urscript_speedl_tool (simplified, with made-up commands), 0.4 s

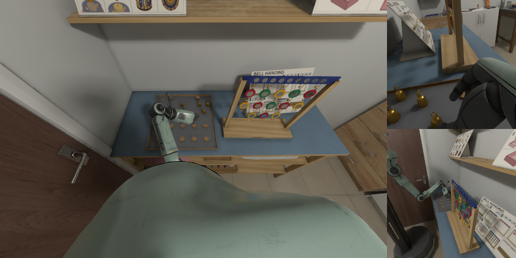R -9 670 544, 27 75 60, 92 0 -40, 28, tips 20 24 149, 20 89 150, 8 52 89, -13 49 79. Base. Camera 1549, 0 84 54, 100 0 0

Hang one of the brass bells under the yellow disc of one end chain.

speedl(in_tool([-0.006, -0.002, 0.017, -0.02, 0.00, 0.05]), a=5)
rq_move(194)
set_thumb([0.000, 0.000, 0.000])
set_index([0.000, 0.000, 0.000])
set_middle([0.000, 0.000, 0.000])
set_ring([0.000, 0.000, 0.000])
set_base([0.000, 0.000, 0.000])
